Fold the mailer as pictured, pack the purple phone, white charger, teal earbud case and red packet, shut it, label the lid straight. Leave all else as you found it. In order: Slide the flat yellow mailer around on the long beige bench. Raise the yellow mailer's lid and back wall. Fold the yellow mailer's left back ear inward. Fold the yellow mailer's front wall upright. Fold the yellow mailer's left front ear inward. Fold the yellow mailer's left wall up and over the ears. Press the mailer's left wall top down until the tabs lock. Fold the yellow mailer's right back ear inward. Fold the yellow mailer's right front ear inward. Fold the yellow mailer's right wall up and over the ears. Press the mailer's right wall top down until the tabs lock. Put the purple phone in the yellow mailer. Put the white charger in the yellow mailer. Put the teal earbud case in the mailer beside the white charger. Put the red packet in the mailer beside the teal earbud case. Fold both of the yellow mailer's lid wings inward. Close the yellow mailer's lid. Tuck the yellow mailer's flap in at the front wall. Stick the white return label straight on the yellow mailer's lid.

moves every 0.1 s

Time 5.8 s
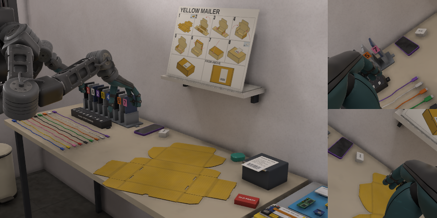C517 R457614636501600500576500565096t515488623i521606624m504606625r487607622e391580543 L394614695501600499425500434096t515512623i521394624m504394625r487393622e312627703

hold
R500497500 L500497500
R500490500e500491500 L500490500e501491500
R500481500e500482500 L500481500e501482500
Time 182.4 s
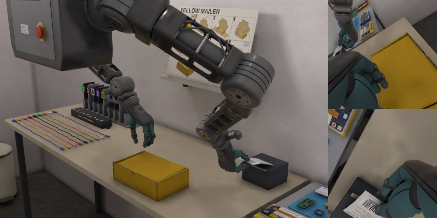C517 R565642573576526560479597484000t515544624i524553625m507554625r490540562e544554479 L475640607499600500425500566036t515478624i524428625m506427625r490460566e395542667

R469473486r500500497
R464478488500499500500r500501497
R457485492
R452490496500498500500r500501497
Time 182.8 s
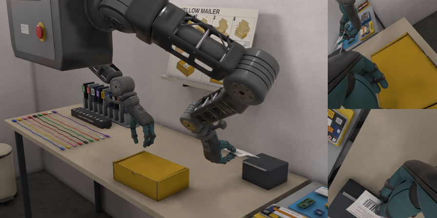C517 R551633568575526560480597484000t515544624i522553626m507553625r490541559e544551474 L475640607500600500424500566036t515478624i524428625m506427625r490460566e395542667

R447496498500498500500
R446498499500497500500
R444499500500497500500r500501499
R444499500500497500500
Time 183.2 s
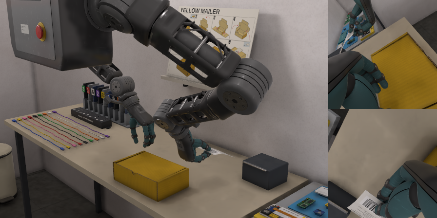C517 R529632568573526563480597483000t515544624i522553626m507553625r490542556e540558477 L475640607499600500424500566036t515478624i524428625m506427625r490460566e395542667

R444499500e487523518
R444499500500498500500
R445499501500497500500
R446500503500497500500
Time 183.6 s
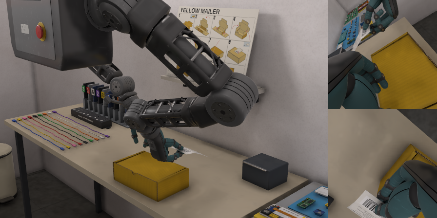C517 R507632569571526566480597483000t515544624i522553626m507553624r490542556e534568484 L475640607499600500424500566036t515478624i524428625m506427625r490460566e395542667

R450501507
R454503513500499500500
R458505519
R464506522499499501500
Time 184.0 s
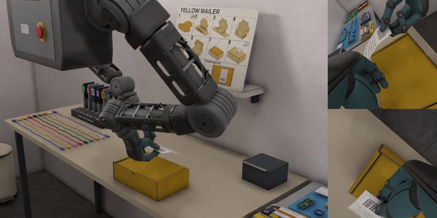C517 R488633573570526567481597482000t515544624i522553626m507553624r490542556e524578494 L475640607499600500424500566036t515478624i524428625m506427625r490460566e395542667

R477504516
hold
Rt502524488i498485493r500501500
hold
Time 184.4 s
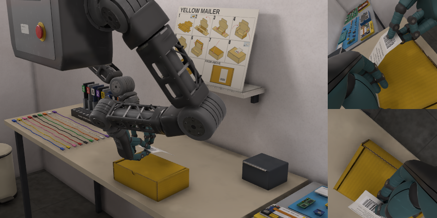C517 R482634577569527567480596481000t515544624i522553625m507553625r490543556e520581499 L475640607500600500425500566036t515478624i524428625m506427625r490460566e395542667

hold
R498505498496500505500
R496511496491500509500t502525489i497487494m498486492 L502501498
R495514494488500511500 L512503488
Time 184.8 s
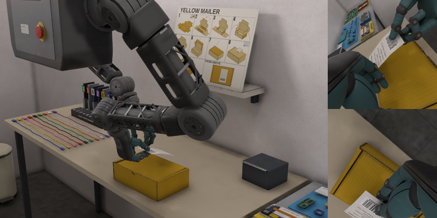C517 R481636577567535565474594476000t514544624i523553625m505553625r490543556e520581498 L475640607499600500424500566036t515478624i524428625m506427625r490460566e396542667

R495513495488500512500i498486494m500487493 L524505476e525517492
R496512494488500512500i498485493m504491495 L532505468e532522488
R497512495489500512500 L534505468500499500500e532522486
R496512497489500512500i497486494m499487493 L530506470e530521485
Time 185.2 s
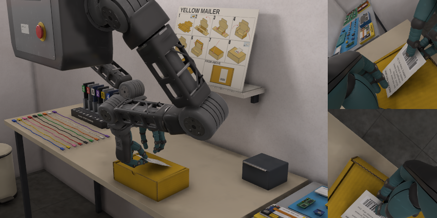C517 R479642574560555558460583462000t514544624i522554626m506553625r490543556e520580498 L486642596499600500424499565036t515478624i524428625m506427625r490460566e406550662

R496510498489500511500i498484493 L526508474
R498506499493500507500 L518511482
Rt501524488i496486493m504490494 L509513492
L502509498
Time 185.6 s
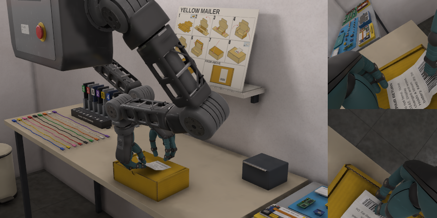C517 R478645573553567552452575454000t515544624i524554626m502553625r490543556e521580498 L493646588499600500424499565036t515478624i524428625m506427625r490460566e415556657

R499500500 L500504500
Ri497484493m500487493
hold
hold
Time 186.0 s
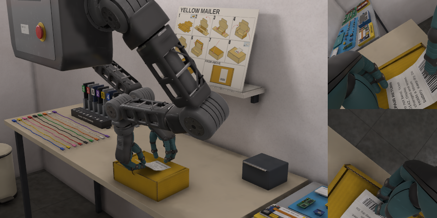C517 R478645573553567552452575454000t516544624i523554625m508553625r490543556e521580498 L493647588499600500424500565036t515478624i524428625m506427625r490460566e415557657

R502496503504500495500t499524488i497485493m497486492 L500486502
R503491505509500490500 L500475503
R504488506512500488500 L501478504
R504487506513500488500t502525489i497486494m502489494 L500491501
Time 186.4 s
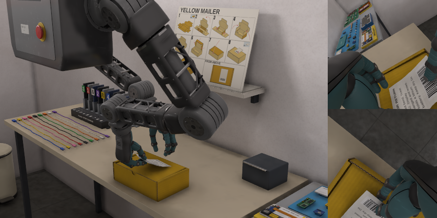C517 R479642575560555558460583462000t514543624i523553625m502552624r490543556e520581499 L493641589500600500424500565036t515478624i524428625m506427625r490460566e414553659

R506486505513500487500
R505486505511500489500 L500501500
R507494506505496495500i498484493 L500509501
R508504505497492503500 L500517500
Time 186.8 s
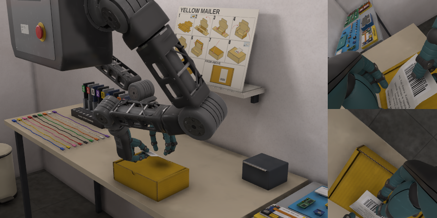C517 R481637578565538565472592473000t513544624i522554625m503553625r490543556e521580499 L493641589499600500424499565036t515478624i524428625m506427625r490460566e414554659

R505512501490493509500 L501519499
R498515497486497512500 L500515499
R495515495484500513500
R495513496485500513500 L499503501
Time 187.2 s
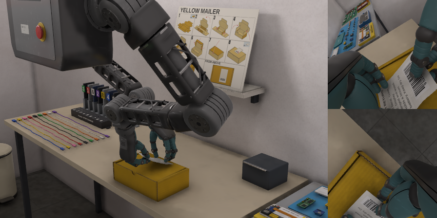C517 R481643577554558561462582457000t514543624i522554625m503553625r490543556e523578499 L493647589499600500424499565036t515478624i524428625m506427625r490460566e415556657

R498508498490500509500
hold
hold
Rt501524488
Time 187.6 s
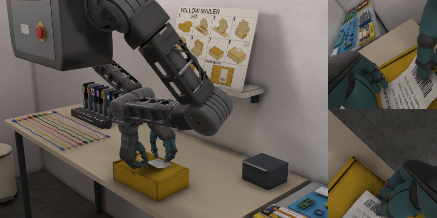C517 R480645576549567556455574450000t514543624i522554625m503553625r490543556e524578500 L493647589499600500424500565036t515478624i524428625m506427625r490460566e415556657

hold
L500502500
L500507500
L500510500
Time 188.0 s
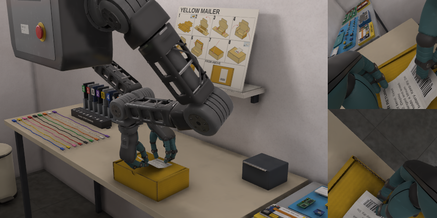C517 R480645576549567556455574450000t513543624i522553625m503552625r490543556e524578500 L493648589499600500424499565036t515478624i524428625m506427625r490460566e415557657

L500511500
Rt500513495i499492497m502494497 L500509500
R501499500t500501500i500501500m500499500
R501499500t500498500i500502500m499502500
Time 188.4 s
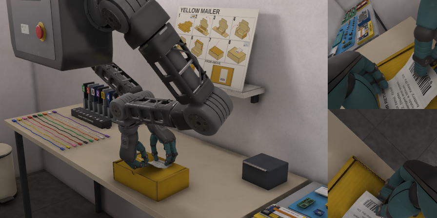C517 R480645576549567556455574450000t513543624i522554625m504554625r490543556e524578500 L494650589500600500424500565037t515480624i524428625m506429624r490460566e415558656

R502498501t500496500i500504500m499504500 Lm501499501
R502498501t500489500i500511501m499510500r500499502 Lt499498500
R502497501t501489500i501512500m502511500r500498506 Lm501498501
Ri501510499m502507500r500497507
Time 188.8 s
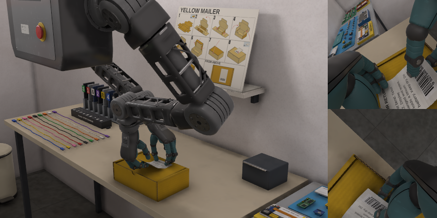C517 R481644577549567556455574450015t514533624i522563626m503563625r490542558e524578500 L494650589500600500424500565037t516480624i524428625m507429625r490460566e415558656

R502498500t501497500i502506499m503502500r500498506
R498498496m502500500r500499504 Lm500498502
R492497490i502502500 Lt498497501
R484497483i500496500m501500499r500500502 Li500500501
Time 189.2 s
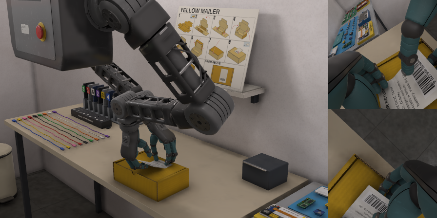C517 R481644577550566556456575451022t515530624i524568625m506567626r490540565e524578500 L494650589500600500424500565036t516480625i524427625m507429625r490460566e415558656

R476495476i500495501m501499499 Lt497497500m500497501
R483492468t500486500i499510500m501514498 L497501501m500497501
R504489459t500474500i500524500m500522500 L498493501t497502500i500500499
R523488454t501465500i500534500m500530501 L497485498t499502500i500501499
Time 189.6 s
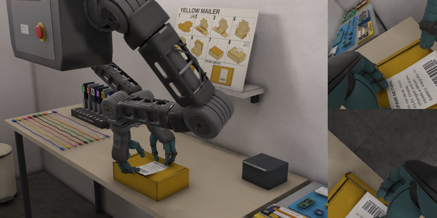C517 R476641565549567556455575450045t514518625i524577626m507579625r490540566e525578493 L493650589499600500424499565035t514477625i524428626m507426626r490460566e415557656

R530488452t501473499i500526499m500528500 L495482493t501502500m500501500
R529488453t500482498 L488490488m500502499
R528488453i500507499 L483502484
R523490463 L486512486
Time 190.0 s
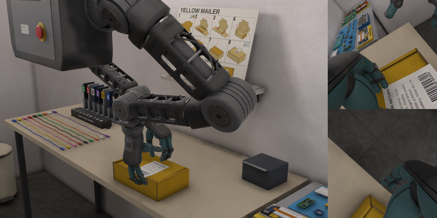C517 R487636546549567556455574450096t515488623i524604625m507606625r490540566e533565473 L489645585500600500424500565036t515478625i524428625m507427626r490460566e411558657

R513494480 L492520492
L497519499e503507494
L499511502
L499500502
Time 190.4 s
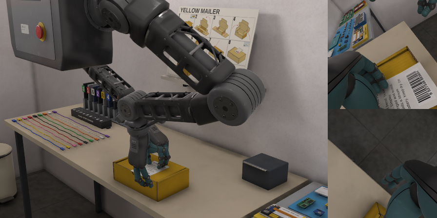C517 R491634541549567556456575450096t515488623i524606624m507607625r490540566e535561467 L487650583500600500424500565036t515479625i524428625m507428625r490460566e411561655

L499491501
L497484498
L493482493
L488490487
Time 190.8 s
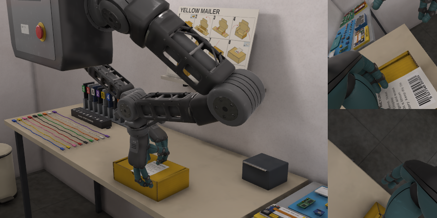C517 R491635541549567556456575450096t515488623i524606624m507607625r490540566e535561468 L486646582500600500424500565036t515479625i524428625m507427625r490460566e409560656

L483502483
L485512485
L491521492
L498519498
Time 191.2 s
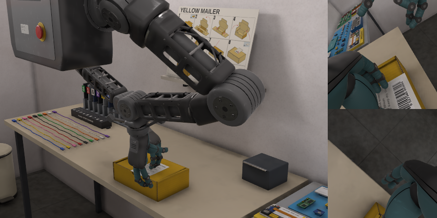C517 R491635541549567556456575450096t515488623i524606624m507607625r490540566e535561468 L481649577500600500424500565036t515479625i524428625m507427625r490460566e406564653

L500511500
L500505501
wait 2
L499503501m500498501
L499501501t500498499
Lt500498499m499497501
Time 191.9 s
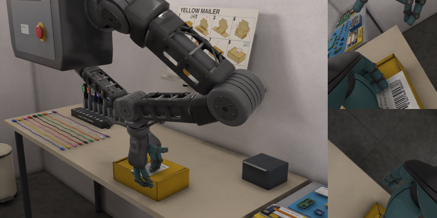C517 R491635541549567556456575450096t515488623i524606624m507607625r490540566e535561468 L481651577500600500424500565035t515479624i524428625m506428625r490460566e406565653

L500501502
L501501503
L503501506m500498501
L504501507t500501501
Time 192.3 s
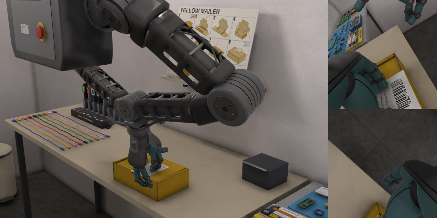C517 R491635541549567556456575450096t515488623i524606624m507607625r490540566e535561468 L481651578500600500424500565035t515478624i524428625m506428625r490460566e406564653

L505501508m500498502
L504501508
L504501508
L504501508m500498501
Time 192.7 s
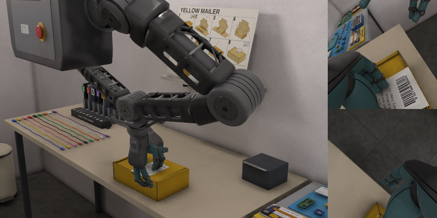C517 R491635541549567556456575450096t515488623i524606624m507607625r490540566e535561468 L483650580500600500424500565036t515479625i524428625m506427626r490460566e407563654

L504501507
L503502505
hold
hold
hold
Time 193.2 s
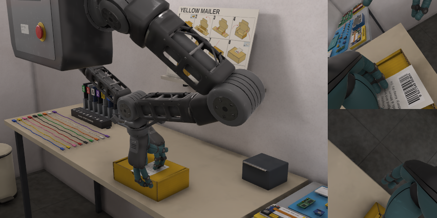C517 R491635541549567556456575450096t515488623i524606624m507607625r490540566e535561468 L484650581500600500424500565036t515479625i524428625m506428626r490460566e408562654

R486507509503504497500t500515501i500484501m500488500
R472513517506507493500
R461516524507509491500i500487500m500488500
R463515524507510491500t501507501i500488500m500488500
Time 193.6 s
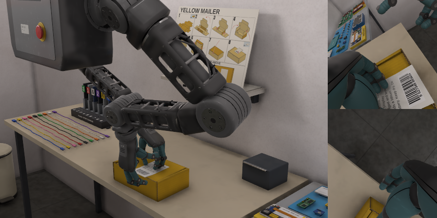C517 R482638547558559556458581458075t515502626i524590625m507594625r490540566e527572476 L484650581500600500424500565037t515479625i524428625m506427626r490460566e408562654

R468515525507509492500t500501498i500487500m500488500 Lm500499500
R471516526507508493500t500502498i500488500m500488500 Lm500499500
R477517527507508493500t500509499i500488500m500488500
R481518528506508493500t500512500i500490500m500488500e469518530
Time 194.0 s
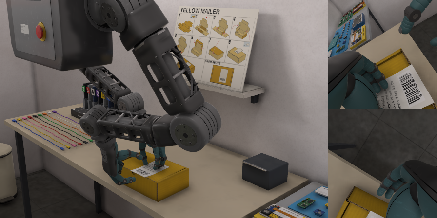C517 R472643556570548553462588470058t515506624i524576625m507581625r490540566e513585488 L484650581500600500424500565037t515479625i524428625m506427625r490460566e408562654

R485518529506507493500t500512500i500495500m500489500 Lm500500501
R487517529505506494500t500511500i500497500m500495500
R492511518t500511500m500496500
R497504507t500504499i499495499m500496499r500500499
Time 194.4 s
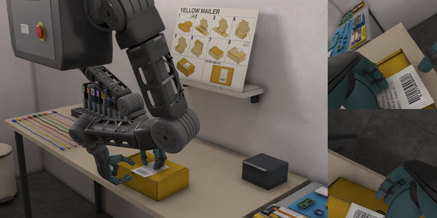C517 R466650567579537549468593480031t515522624i524568625m507569625r490540566e502589499 L484650581500600500424500565037t515479625i524428625m506426626r490460566e408562654

Rt500502500i500499500m500498500r500501500 Lm500501500
Rt500505499i499497499m500497499
Rt501514497i499494499m499494498r500500497
Rt500501500i500501500m499500500r500499500 L499501502
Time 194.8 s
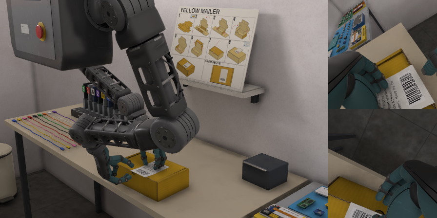C517 R466650567579538549468593480019t515530623i523563624m506564624r490541565e502589499 L484650581500600500424500565036t515479625i524428625m506427625r490460566e408562654

Ri501504501m500503501
R502502502r500500502
R505505505 Lm500501500
R508506508
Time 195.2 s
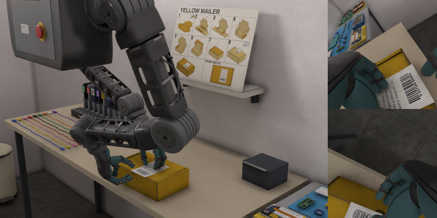C517 R467651568579538549468593480025t515526624i524567625m506567625r490540566e503589499 L484650581500600500424500565036t515479625i524428625m507427625r490460566e408562654

R508505508
R506503507
R505500505501500500500
R504497504
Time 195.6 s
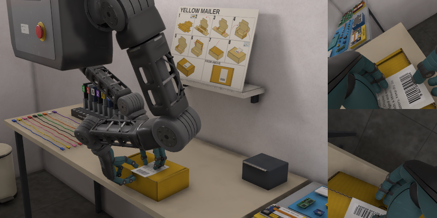C517 R470652571579537549468593480026t515526624i524567625m506567625r490540566e504589500 L484650581500600500424500565036t515479625i524428625m507427625r490460566e408562654

R503495503
R503494503
R503494503
R503494502
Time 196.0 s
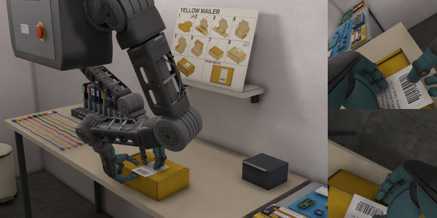C517 R471650572578537549468593481027t515526624i524567625m507570626r490540566e505588500 L484650582500600500424500565036t515479625i524428625m506428625r490460566e408562654

R502493502
R502494501499497501500 Lm499500501
R504494502498491502500
R507496503497487503500
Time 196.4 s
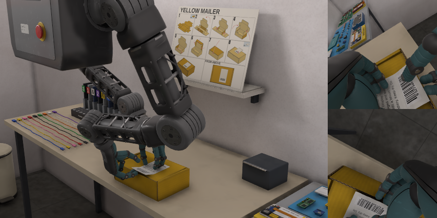C517 R472648572575539553468592478026t515526624i524568626m506567625r490540566e507587500 L484650582500600500424500565036t515479625i524428625m506428625r490460566e408562654

R509497505497485504500
R508498506498488503500 Lm501500500
Ri499496499
Lm501499500
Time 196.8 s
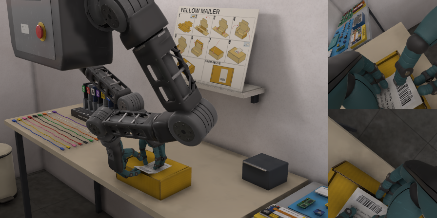C517 R474647574565544562468590470027t515526624i524570626m506567625r490540566e514584498 L484651582500600500424500565035t515479625i524428625m506429625r490460566e408562654

Ri499495499
Ri500499500
Ri500501500 L500500499m500499500
L500495499m500498501
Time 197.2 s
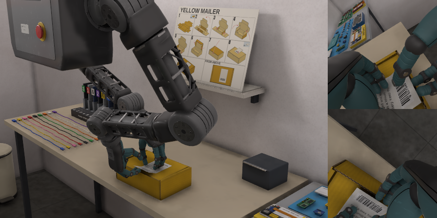C517 R474647574565543562468590470025t515526624i524566625m506567625r490540566e514584499 L484651582500600500424500565036t515479625i524428625m506428625r490460566e408562654

L499490501
L493488512
L486490523m500501499e485482515
L481494529e481479517
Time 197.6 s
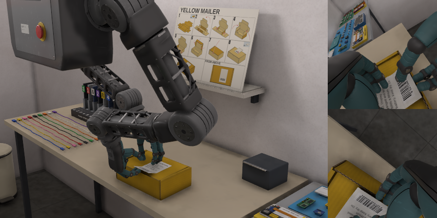C517 R474647574565544562468590470026t515526624i523567625m506567625r490540566e514584499 L481647586500600500424500565036t515479625i524428625m506427626r490460566e404558658

L480498529e481480514
L480503529e482482511
L482507527e485484509
L488510518e492493504
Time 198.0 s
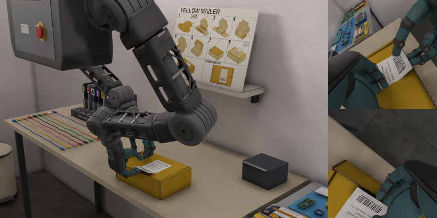C517 R474647574565544562468590470026t515526624i523567625m506567625r490540566e514584499 L474647597500600500424500565036t515479625i524428625m506428625r490460566e397551663

L495510507e498500500
L500510500e502504498
L501509499e503504498
R501498501500499500500 L500506500e502503499
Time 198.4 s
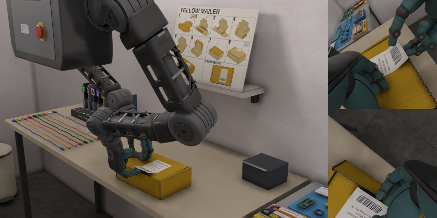C517 R474647574565544562468590470026t515526624i523567625m506567625r490540566e514584499 L473651599500600500424500565037t515480625i524428625m506428625r490460566e397551662

R502497501 Lm500499501e501502499
R503496501
R503497502 Lt499498499
R503499504
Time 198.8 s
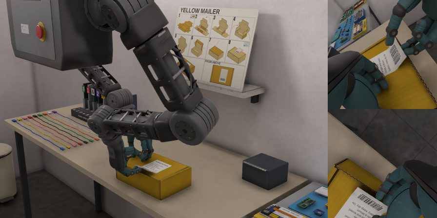C517 R475646575564544563468590470026t515526624i523567625m506567625r490540566e515584499 L473651599500600500424500565037t516480625i524428625m506428625r490460566e398551662

R504500504
R504501504 Lm500498501
R504502504
Lm500498502
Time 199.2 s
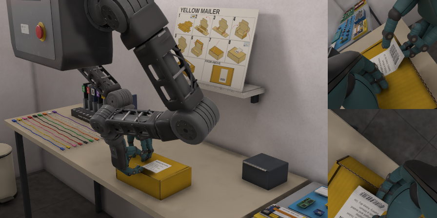C517 R476646577564544563468590470026t515526624i523567625m506567625r490540566e515584499 L473651599500600500424500565036t515480624i524428625m506429624r490460566e397551662

R501500501 Lt499497501i500499501
Lm500497502
hold
hold
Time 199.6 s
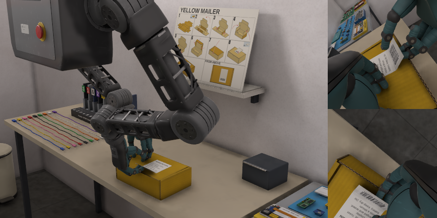C517 R476646577564544563468590470026t515526624i523567625m506567625r490540566e515583499 L473651599500600500424500565035t515478625i524428626m506428625r490460566e397551662

R504499498495500505500
R507499497491500509500t500504500i500497500m500495500 Lt499498499
R508500497490500510500 Li500500499m500497501
R503503496492500508500i500497500m500495500
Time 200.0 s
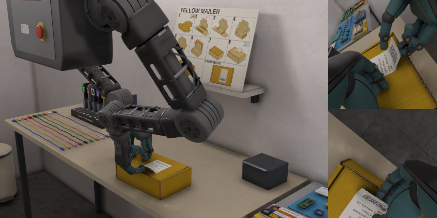C517 R478646576561553559462585464022t515528624i523565625m506565625r490540566e518582499 L473651599500600500424500565035t515478625i524428626m506428625r490460566e397551662

R500504497493500507500t500503500i500497500m500495500 Lm500496502
R500504497494500506500i500497500m500495500 Lt499499500
Rt500503500i500496500m500495500
Rt500503500i500496500m500495500 Lt499500500m500496502
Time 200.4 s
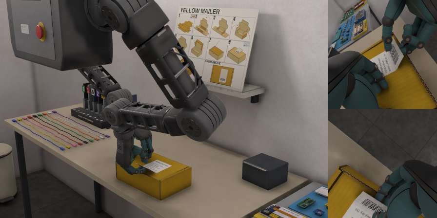C517 R478648575555564554454577456012t515532624i524561625m506558625r490540566e519581498 L473651599500600500424500565035t515478624i524427625m506428625r490460566e397551662

Rt500503500i500496500m500495500
Rt500503500i500496500m500495500 Lm500495502
Rt500503501i500496501m500496500
Rt500503501i500496501 Lt499500500
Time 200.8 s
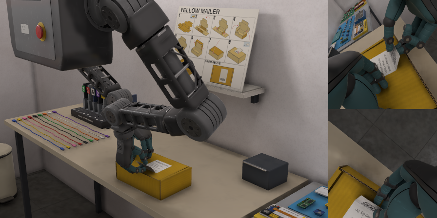C517 R478648575555564554454577456003t515535624i524556626m506552626r490540566e519581498 L473651599500600500424500565035t515478624i524427625m506428625r490460566e397551662

Rt500504500i500494500
R501498500498500501500t500506499 Lt500501500m501495502
R502495501497500503500t500506498i499496498m500497498
R504493503496500504500t501512495i498495497m499493496r500500497 Lm501494502
